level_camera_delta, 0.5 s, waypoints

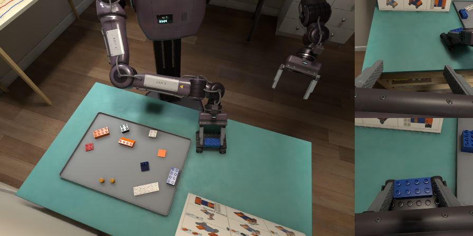R 141 758 338, -2 63 -77, -100 1 3, 72. L 435 607 485, -33 64 -69, -90 0 44, 110. Base. Camera 807, 0 86 51, 100 0 0

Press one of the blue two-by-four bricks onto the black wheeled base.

R500467500501500500500 L500501500500500500500 B500500500
